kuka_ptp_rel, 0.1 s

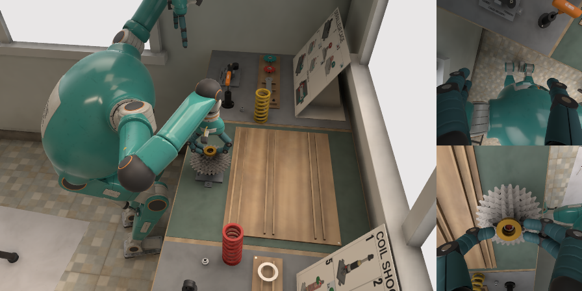R joints 128 124 -63 134 -57 103 65, 319 -362 92, 0 -1 -100, -94 35 0, 42, tips 0 -30 129, 12 29 131, -12 29 131. L joints 161 68 -63 112 -39 111 4, 313 119 251, 0 0 -100, 0 -100 0, 126, tips 0 75 145, 12 -74 147, -12 -74 147. Torso joints 259. Base. Camera 158 -1207 958, 16 70 -70, 98 -22 0

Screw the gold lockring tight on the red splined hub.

R: PTP_REL {A1 0.46, A2 0.02, A3 -0.30, A4 0.07, A5 -0.02, A6 0.12, A7 -12.63}
R: GRIP(42.8)
